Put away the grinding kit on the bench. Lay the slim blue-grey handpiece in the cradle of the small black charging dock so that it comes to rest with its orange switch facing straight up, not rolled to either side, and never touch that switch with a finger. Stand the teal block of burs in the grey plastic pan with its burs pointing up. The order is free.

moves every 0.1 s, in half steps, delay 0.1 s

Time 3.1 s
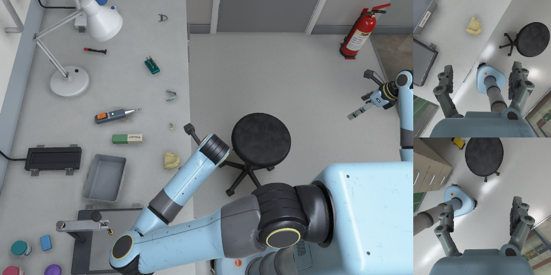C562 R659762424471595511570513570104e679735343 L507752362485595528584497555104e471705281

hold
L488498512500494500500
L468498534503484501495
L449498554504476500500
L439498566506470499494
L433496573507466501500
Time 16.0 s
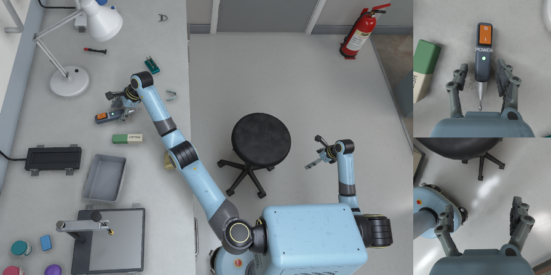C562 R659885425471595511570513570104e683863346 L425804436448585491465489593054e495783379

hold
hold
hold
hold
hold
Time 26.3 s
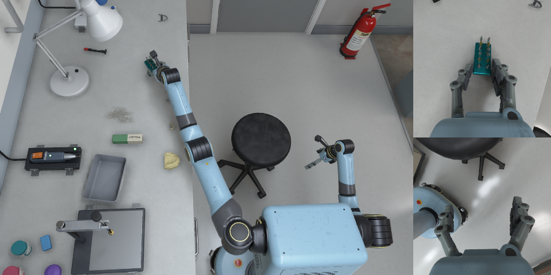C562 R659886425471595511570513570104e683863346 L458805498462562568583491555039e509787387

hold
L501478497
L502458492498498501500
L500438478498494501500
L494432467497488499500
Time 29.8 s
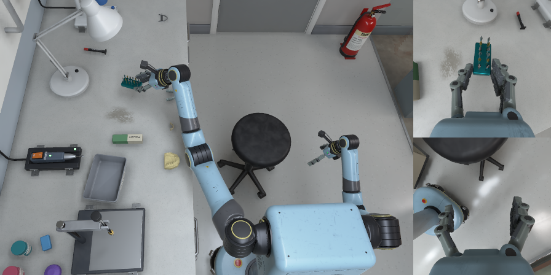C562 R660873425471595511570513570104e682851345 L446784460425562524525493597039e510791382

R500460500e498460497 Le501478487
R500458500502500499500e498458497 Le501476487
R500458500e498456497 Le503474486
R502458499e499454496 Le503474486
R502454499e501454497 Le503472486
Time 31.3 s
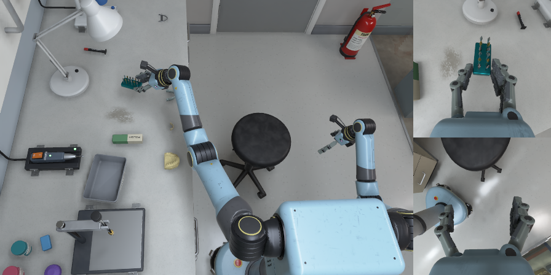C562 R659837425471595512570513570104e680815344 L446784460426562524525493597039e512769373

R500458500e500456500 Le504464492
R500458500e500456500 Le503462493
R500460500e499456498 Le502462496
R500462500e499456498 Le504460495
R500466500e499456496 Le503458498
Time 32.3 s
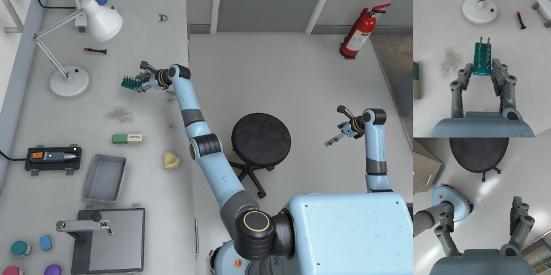C562 R659818425471595512570513570104e679791343 L446784460426562524525493597039e514747371

R499480498e501482502 Le501476502
R501484497e501484502
R502486499e501488502
R502490499e501490502 L499496498
R500492500
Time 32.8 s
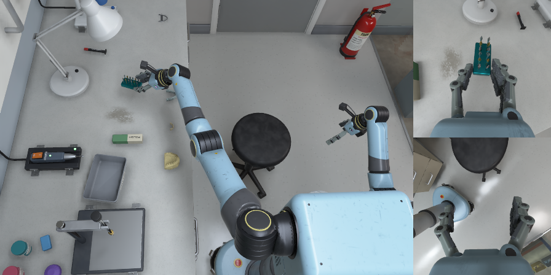C562 R660814425471595512570513570104e679787343 L446783460426562524525493597039e514743371

hold
R499498498498500501500 L502498499
hold
hold
hold
L481498476500488500500
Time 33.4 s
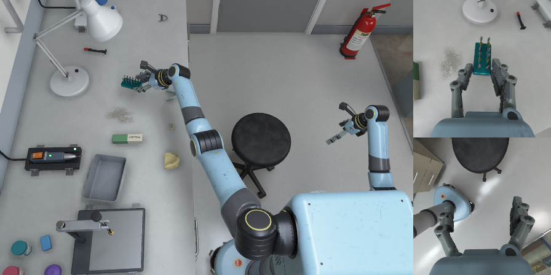C562 R659814424471595511570513570104e679787343 L446783460426562524525493597039e514743371

L464500452499476498500
L453500435499470498500
L452500427499466498500
L451498422500462500500
L454498420500462500500
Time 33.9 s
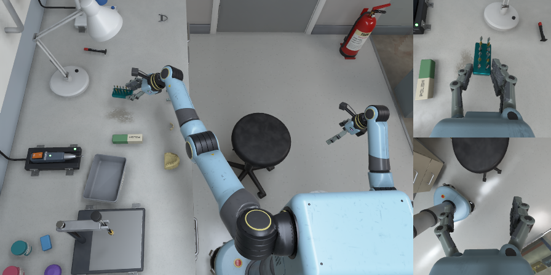C562 R659814424471595511570513570104e679787343 L435784446423564505501493600039e509743369

L460498418498462501500
L465498417498462501500
L470500418497462499500
L473500419499462498500
L477500418500460500500
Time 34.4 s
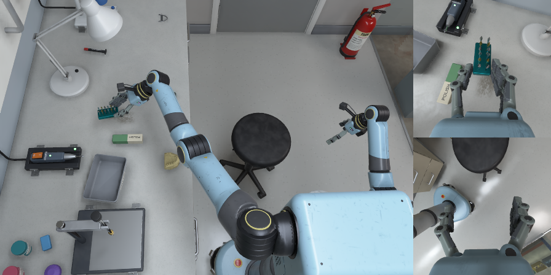C562 R659814424471595511570513570104e679787343 L425785424426564478467494594039e502743365

L483502419500460500500
L487502421499462498500
L491502424499462498500
L494502424499462498500
L499502425499462498500
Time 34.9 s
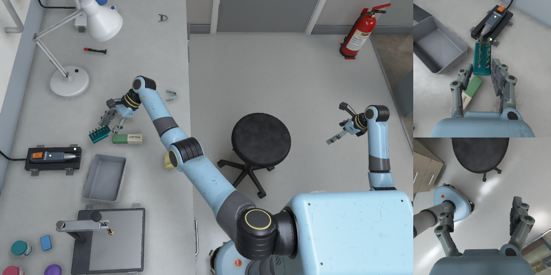C562 R659814424471595511570513570104e679787343 L421785405438565456439494579039e497742362

L503504427500462500500
L505506431500462500500
L506504435499464498500
L511504442499464498500
L511504449499468498500
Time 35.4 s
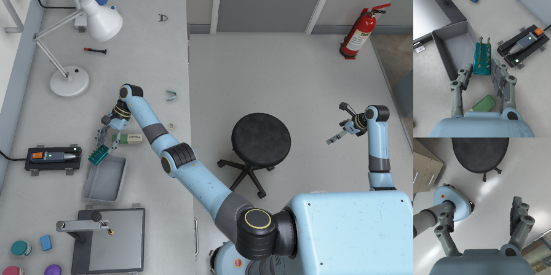C562 R659814424471595511570513570104e679787343 L421787387457565438416495554039e492743357

L511502456499472498500
L509502464500476500500
L509500472498482501500
L505500482497490499500
hold
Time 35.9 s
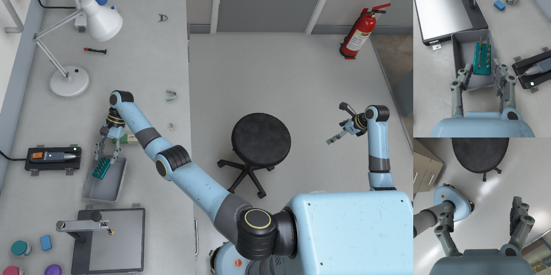C562 R659814424471595511570513570104e679787343 L424788376474565428405496531039e488742355

hold
hold
L498518487
L496538473
L496550466500498500500
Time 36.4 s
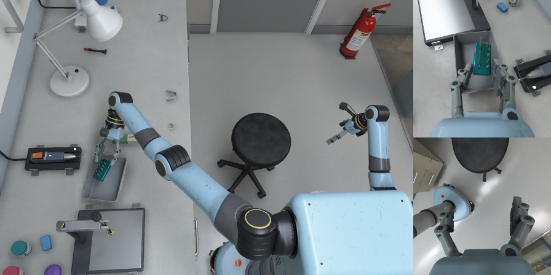C562 R659814424471595511570513570104e679787343 L424790375475565428405496530039e488743354

L496550469
L496542473
L497534478
L499526484
L499520488
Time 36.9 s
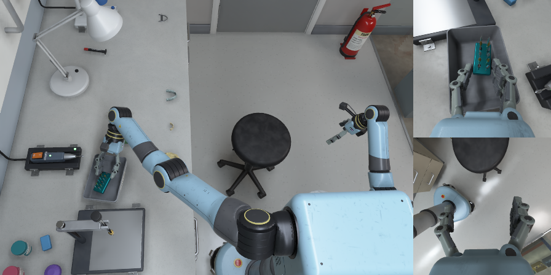C562 R659814424471595511570513570104e679787343 L422803366475565428404496529039e486752347

L500510493
hold
hold
L500500500500498500513
hold
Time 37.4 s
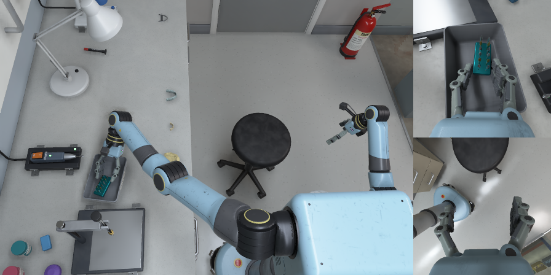C562 R659814424471595511570513570104e679787343 L422805365475565428404496529039e486752347

hold
hold
L501496502
L504480512500502500500
L505462525502504499500
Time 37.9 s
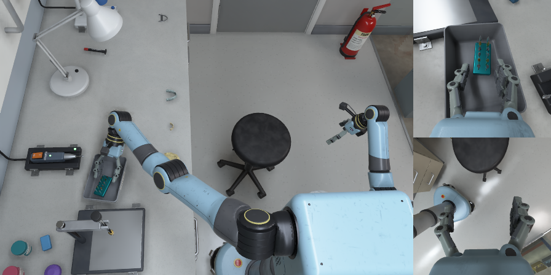C562 R659814424471595511570513570104e679787343 L422804366476564428404496529052e487751347

L507446539503504498500
L507436549503506498500
L505432560508514494500
L502432567512520489500
L498440564514522488500
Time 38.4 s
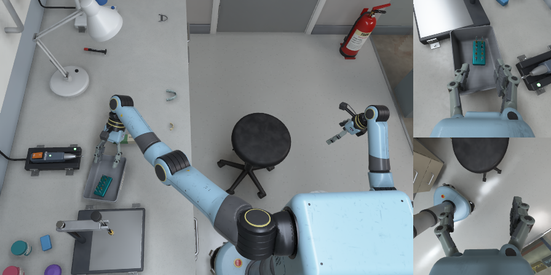C562 R659814425471595511570513570104e679787343 L424789379472569433407498537052e488743354

L495450559515524490509
L495458552513524491500
L496460547512522492518
L497464538510518493500
L497472531509514496500
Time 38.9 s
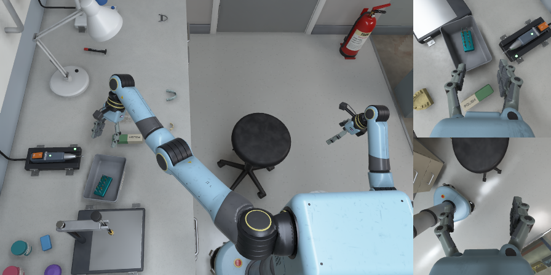C562 R659814424471595511570513570104e679787343 L423776393467579449417501555070e489734359

L497484517506508498500
hold
hold
hold
hold
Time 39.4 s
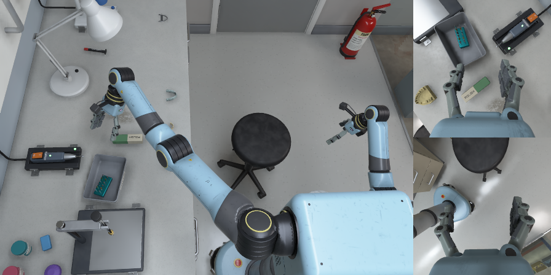C562 R659814424471595511570513570104e679787343 L422773397465581453420500559070e489733359

hold
hold
hold
hold
hold
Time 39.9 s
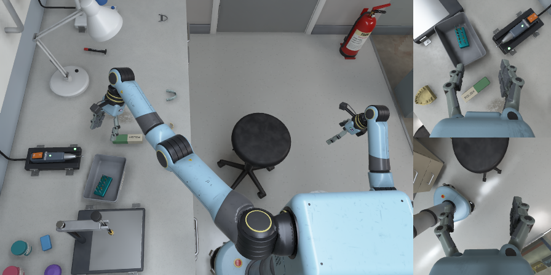C562 R659814424471595511570513570104e679787343 L422773397465581453419500559070e489733359

done
